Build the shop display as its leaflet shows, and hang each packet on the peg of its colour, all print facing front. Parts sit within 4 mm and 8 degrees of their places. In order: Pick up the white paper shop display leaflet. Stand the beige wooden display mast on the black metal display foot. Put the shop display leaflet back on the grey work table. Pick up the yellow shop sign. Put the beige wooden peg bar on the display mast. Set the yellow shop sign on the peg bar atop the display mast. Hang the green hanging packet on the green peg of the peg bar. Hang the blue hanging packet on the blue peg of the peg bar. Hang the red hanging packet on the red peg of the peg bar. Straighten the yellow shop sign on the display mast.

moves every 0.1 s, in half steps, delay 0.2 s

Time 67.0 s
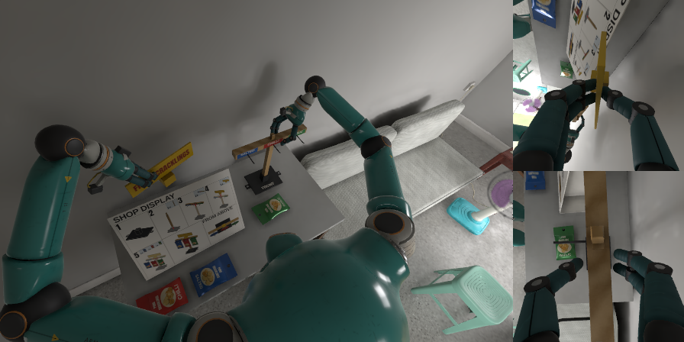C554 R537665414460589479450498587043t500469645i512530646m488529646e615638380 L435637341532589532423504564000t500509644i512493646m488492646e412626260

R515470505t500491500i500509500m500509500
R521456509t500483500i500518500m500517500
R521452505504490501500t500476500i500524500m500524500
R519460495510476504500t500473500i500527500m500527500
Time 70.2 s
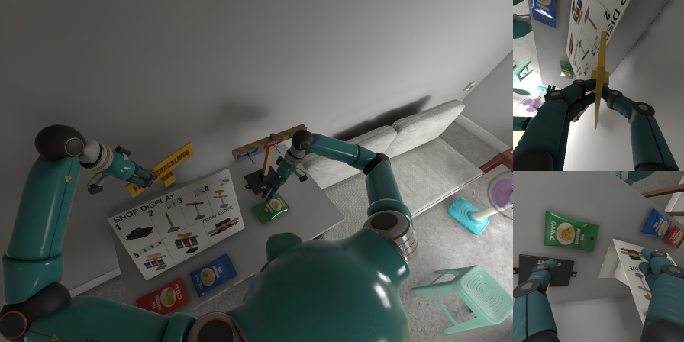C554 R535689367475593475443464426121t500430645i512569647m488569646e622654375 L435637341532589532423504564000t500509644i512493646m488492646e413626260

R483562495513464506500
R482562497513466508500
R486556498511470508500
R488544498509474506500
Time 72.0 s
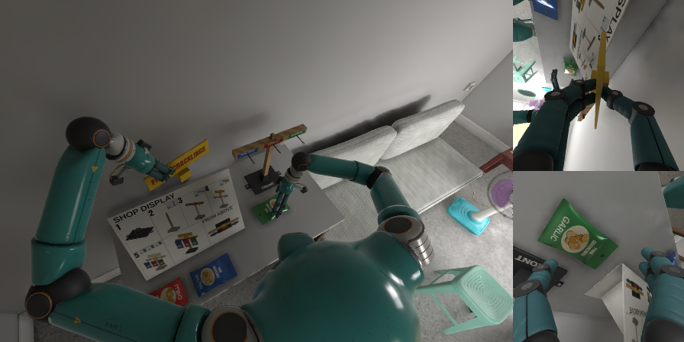C554 R540713366476595480482475405121t500430645i512569647m488569646e631666367 L446637346534589530427504568000t500509644i512493646m488492646e421626268

B479466458
B479466458
B479468459
B481470462
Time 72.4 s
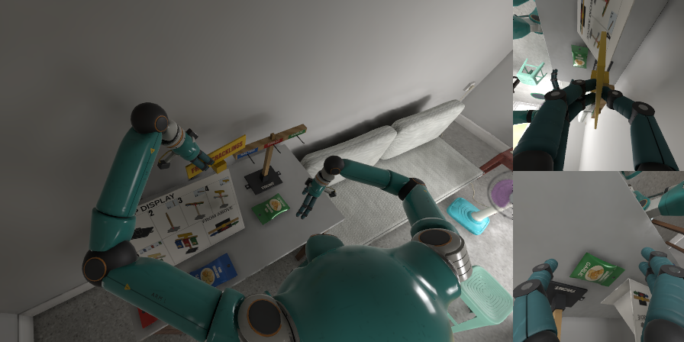C554 R573713365473595483469475408121t500430645i512569647m488569646e660666355 L477637358537589525437504577000t500509644i512493646m488492646e439626283

B483473466
B486477472
B489482478
B493488485
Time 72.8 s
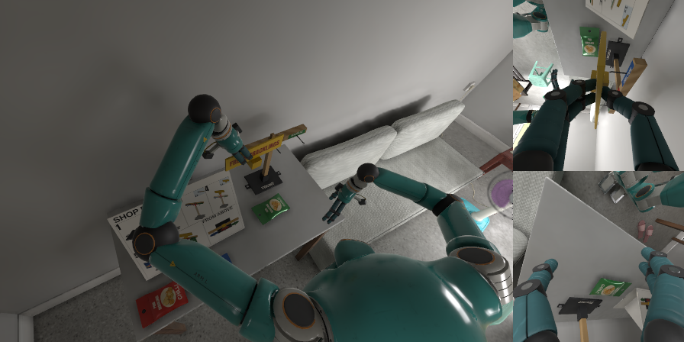C554 R600713360471595486459475412121t500430645i512569647m488569646e686666340 L504637364540589521446504584000t500509644i512493646m488492646e458626294

B497494492
hold
hold
hold
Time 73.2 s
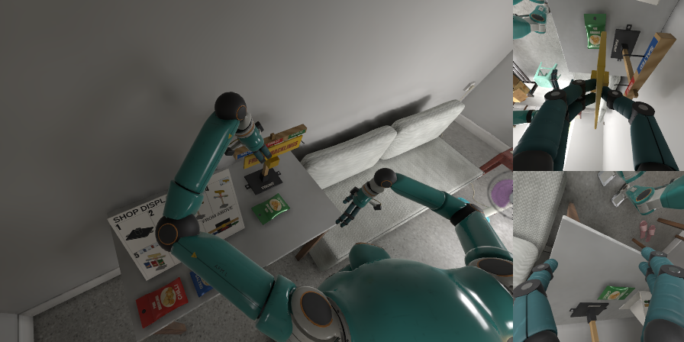C554 R612713357471595488455475414121t500430645i512569647m488569646e696666333 L516637366541589519450504587000t500509644i512493646m488492646e466626298

hold
hold
hold
hold
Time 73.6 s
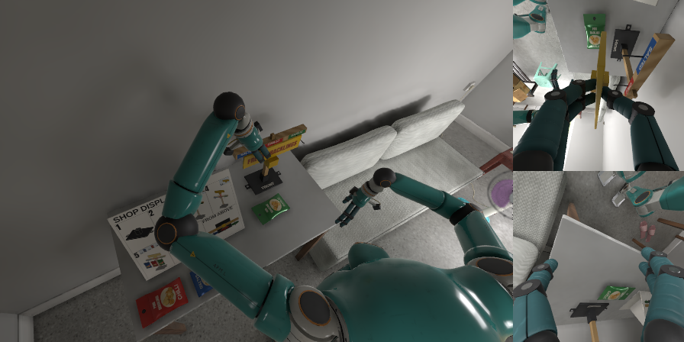C554 R611713357471595488455475414121t500430645i512569647m488569646e696666333 L515637366541589519450504587000t500509644i512493646m488492646e466626298

L504494522502500500500
L507488546
L508484572502500502500
L505484589
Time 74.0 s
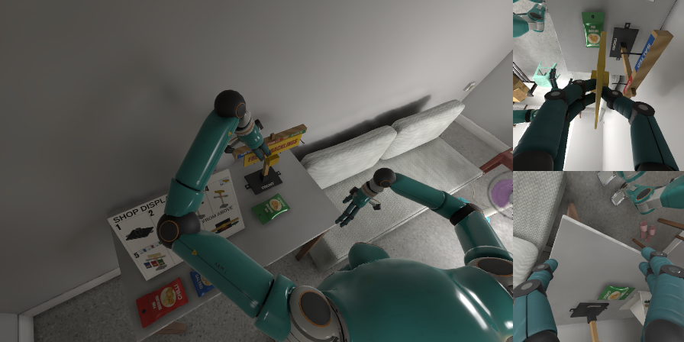C554 R611713357471595488455475414121t500430645i512569647m488569646e696666333 L516636370541589520450504587000t500509644i512493646m488492646e467625300

L504480595500500500500
L504480595
L507488588500500500500
L510496582500498500500
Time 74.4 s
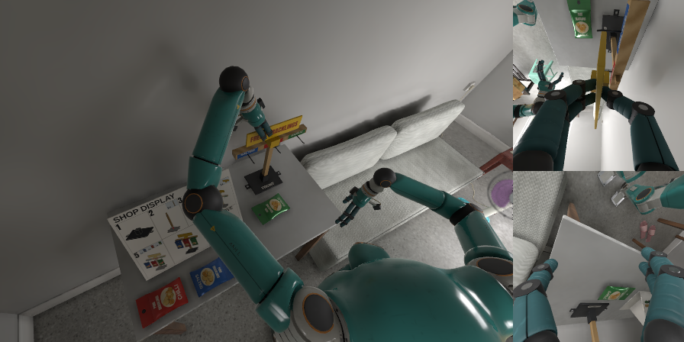C554 R611713357471595488455475414121t500430645i512569647m488569646e696666333 L517632389541589519451504587000t500509644i512493646m488492646e479621313

L509510555
L505526524
L499526504
hold
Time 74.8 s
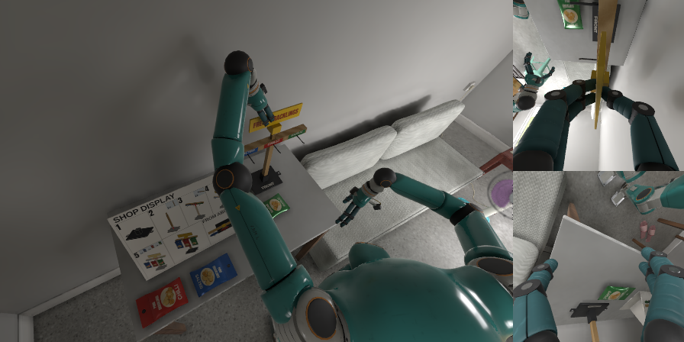C554 R611713357471595488455475414121t500430645i512569647m488569646e696666333 L520633403542589519451505587000t500509644i512493646m488492646e495614325

hold
hold
hold
hold
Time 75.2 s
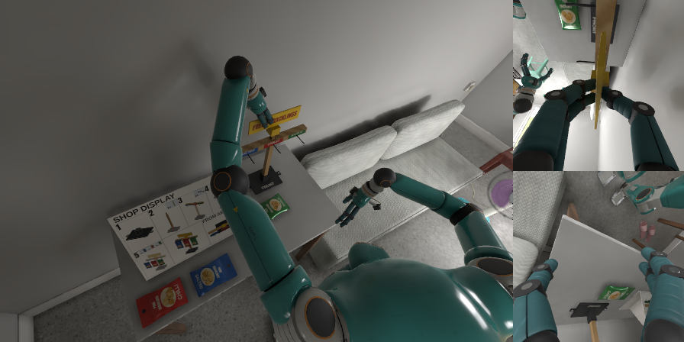C554 R611713357471595488455475414121t500430645i512569647m488569646e696666333 L519636403541589519450504587000t500509644i512493646m488492646e494616324

L500502502498502498500
L503506504
L504508501498500498500
L502508500
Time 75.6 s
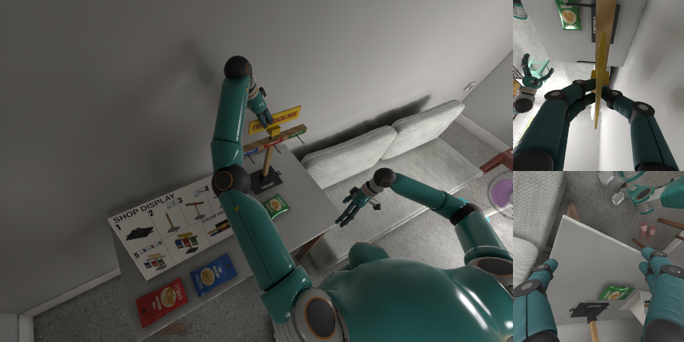C554 R611713357471595488455475414121t500430645i512569647m488569646e696666333 L519636403542589518451506587000t500509644i512493646m488492646e495616325

L500508500
L500510500
L500510500
L500510500
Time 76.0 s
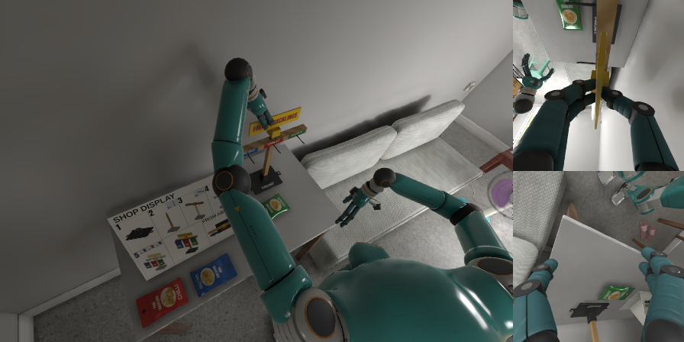C554 R611713357471595488455475414121t500430645i512569647m488569646e696666333 L520638403542589517451506587000t500509644i512493646m488492646e495617325

L500514500
L500518500
L500518500
L500516500
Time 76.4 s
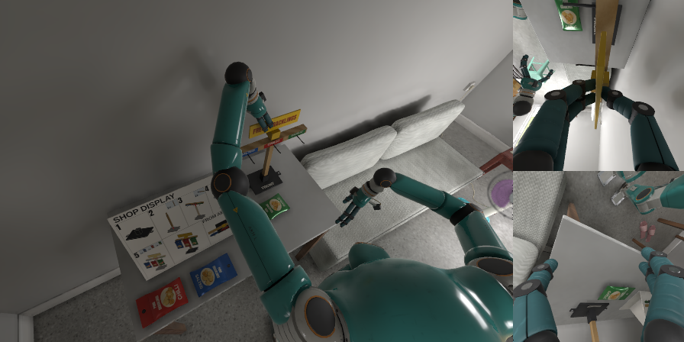C554 R611713357471595488455475414121t500430645i512569647m488569646e696666333 L520641403542589517451507587000t500509644i512493646m488492646e494619325

L500516500
L500512500
L500508500
hold
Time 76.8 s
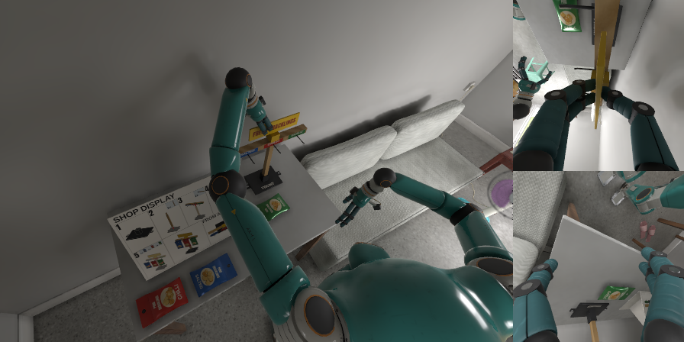C554 R611713357471595488455475414121t500430645i512569647m488569646e696666333 L520645403542589517451506587000t500509644i512493646m488492646e493621324

hold
Lt500480489i500518490m500518491
Lt500493497i500506497m500506498
Lt500501500i500499500m500499500
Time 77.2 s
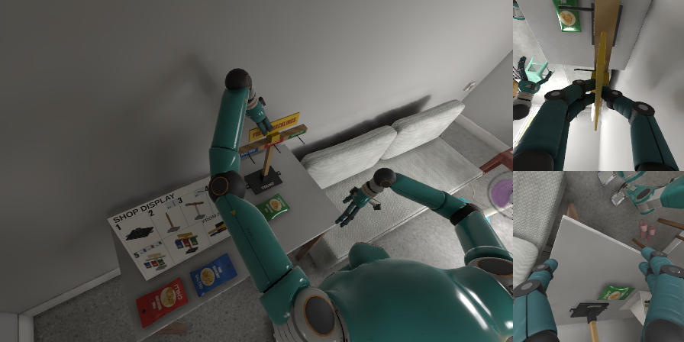C554 R611713357471595488455475414121t500430645i512569647m488569646e696666333 L520645403542589518451506587000t500509644i512493646m488492646e492622324

Lt500502500i500498500m500498500
Lt500503500i500497500m500497500
L500502500t500504500i500496500m500496500
Lt500509500i500492500m500492500
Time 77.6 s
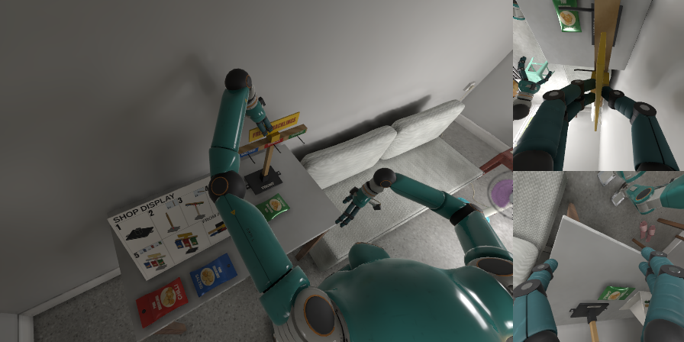C554 R611713357471595488455475414121t500430645i512569647m488569646e696666333 L520645403542589518451506587005t500512645i512490646m488490646e492622324

Lt500507500
Li500494500m500495500
hold
R498500500500498500500 L498498500t500500501
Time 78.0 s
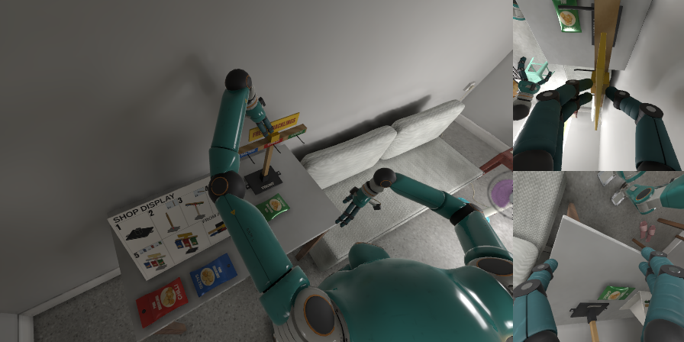C554 R611713357471595488455475414121t500430645i512569647m488569646e696666333 L520645403542589517451506587020t500519645i512483646m488483646e492622324

R484500503502492500500 L494490499t500500501i500499501m500499500
R469500506504484501500 L489480496498500500500t500505500i500495500m500494500
R447498512507474503500 L480466494t500514500i500487500m500486500
R432498515507468503500 L475456487t500521500i500479500m500479500
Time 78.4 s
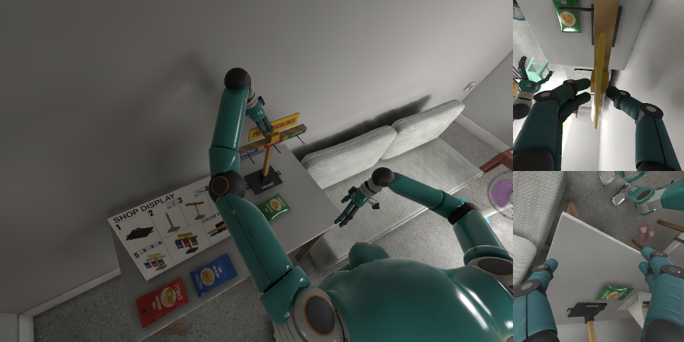C554 R609713357471595488458476412121t500430645i512569647m488569646e695666334 L519644403542589517451507587023t500520646i512480646m488481646e492621324

R422496517509464502500 L462460461498500502500t500525500i500475500m500475500
R416494518509464502500 L450472432499500504500t500526500i500473500m500473500
R410490520509466502500 L447494417499502506500t500525500i500474500m500474500
R407488522509466502500 L452514410499502504500t500518500i500480500m500479500e416518423
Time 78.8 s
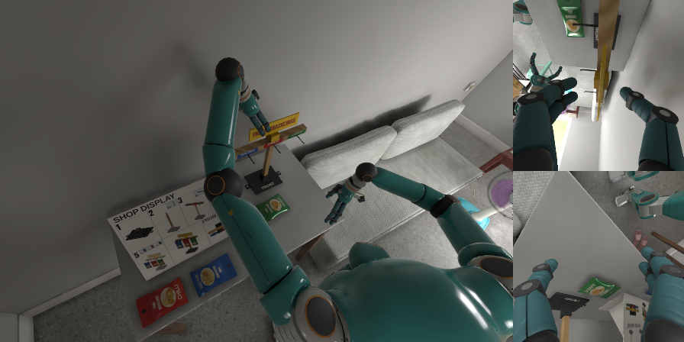C554 R594712361473595486482480404121t500430645i512569647m488569646e681667341 L512636397541590516451507587071t500545646i512457647m488457647e490617322

R405484525509464502500 L462528410496500503500t500512500i500487499m500487499
R405482523509464502500 L466536409496500503500t500509499
R404482521509466504500 L471546412498502502500
R405482523509466504500 L475550413498502502500t500501500
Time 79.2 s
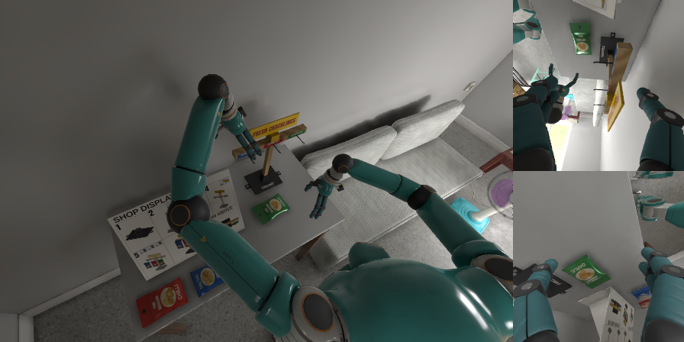C554 R573709366475596484509486401121t500430645i512569647m488569646e660663348 L502639377537591516450505587118t500568646i512433647m488433647e472621306

R410486522509464502500 L479556414496502503500
R420496518511464502500 L484560418496502503500t500499500
R433514513511466504500 L491566420498502502500
R445530509509468504500 L495568423499500504500
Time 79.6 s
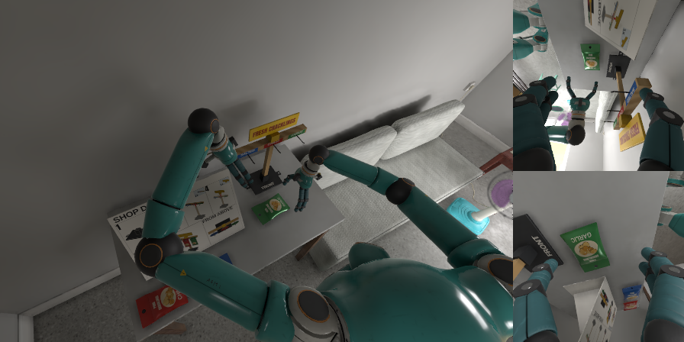C554 R553706371478596483536492407121t500430645i512569647m488569646e637656349 L497651358535593515451505587122t500570646i512432646m488431646e460624286

R466538503507478503500 L502574428499500504500
R484538499504488501500 L508578435498502502500
R496526499 L518582444499502504500
L525584450497500505500
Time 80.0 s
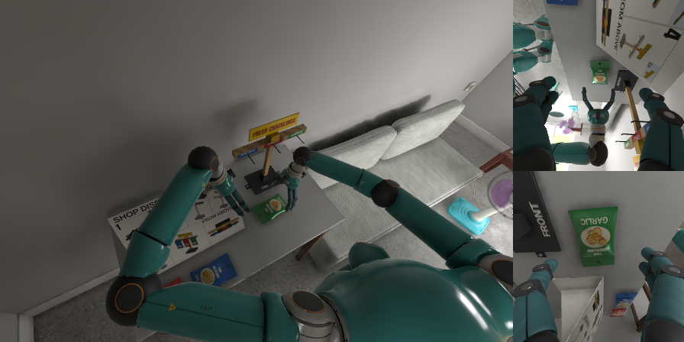C554 R543713372479597484554497416121t500430645i512569647m488569646e621654345 L496667342532594514451504587121t500570645i512432646m488431646e455620265

L531586459497500505500
L539588468499502504500
L546590477499502504500
L550588484
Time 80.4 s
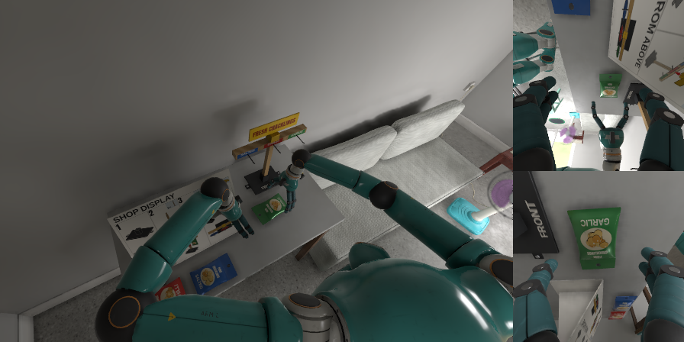C554 R543715372479597484555498416121t500430645i512569647m488569646e620655344 L502685332528595512451503587122t500570645i512432646m488431646e455617257

L556586493499500504500
L556582497499500506500
L549568501
L537550501498500502500
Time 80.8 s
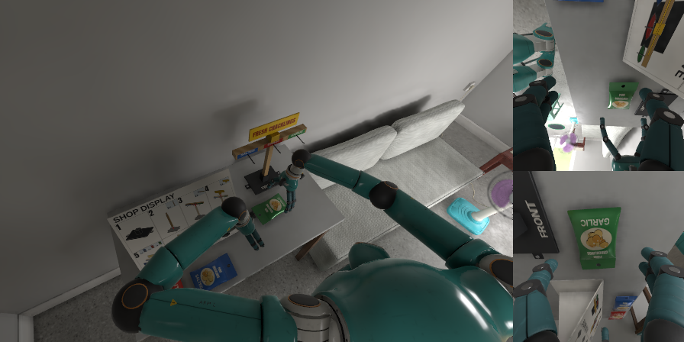C554 R543715372479597484554498416121t500430645i512569647m488569646e620655344 L512703329526596511452503588122t500570645i512432646m488431646e454631263

L518528500
hold
L500500500
hold
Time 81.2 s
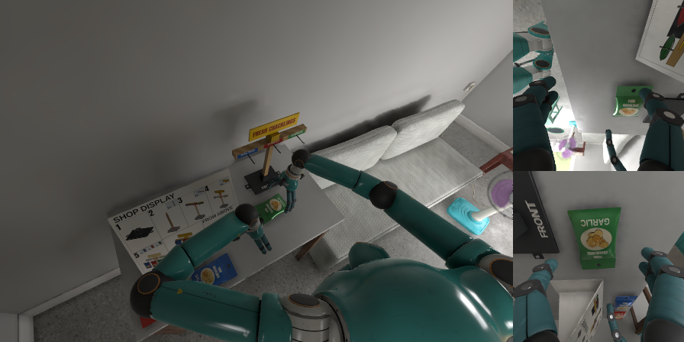C554 R543715372479597484554498416121t500430645i512569647m488569646e620655344 L520714329524597511452502588122t500570645i512432646m488431646e456644269

R500504500t500505500i500496500m500495500
R498520500t500506500
R496538501i500496500m500495500
R494558499t500503500i500496500m500496500
R492568500
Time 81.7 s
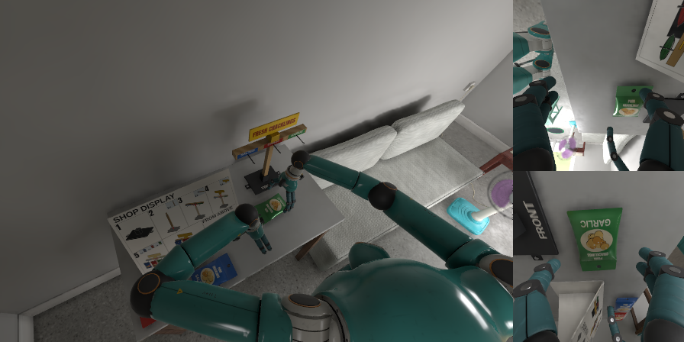C554 R543718372479597484554498416112t500435645i512565647m488564647e619656344 L520714329524597511452502588122t500570645i512432646m488431646e456644269

R494558499t500500501i500499500
R496542499502500500500t500505502i500495501m500494501
R496534499t500501500i500499500m500498500
R498528498t500506501i500495501m500495501
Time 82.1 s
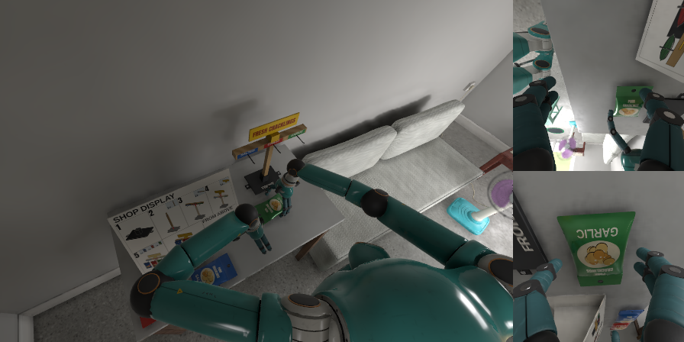C554 R541730372479597484554498416107t500437646i512562647m488561647e614660339 L520714329524597511452502588122t500570645i512432646m488431646e456644269

R498516498t500498499i500501499m500503500
Rt500498499
Ri500502499
Rt500504499i500497499m500497499
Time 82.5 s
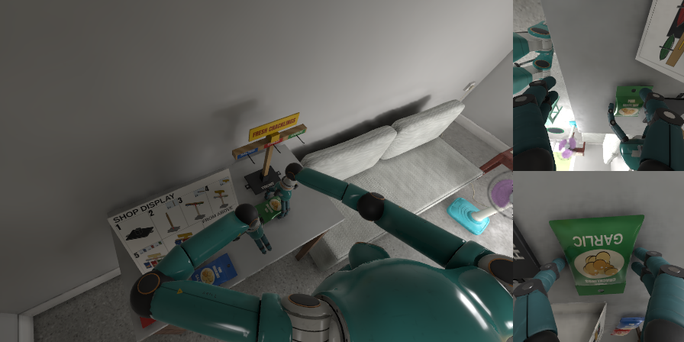C554 R541735372480597484554498416102t500440646i512559647m488559647e610661336 L520714329524597511452502588122t500570645i512432646m488431646e456644269

Rt500513500i500488500m500490500
Ri500487501m500489500
Rt500509500i500486501m500489500
R500502502t500498500i500497500m500498500
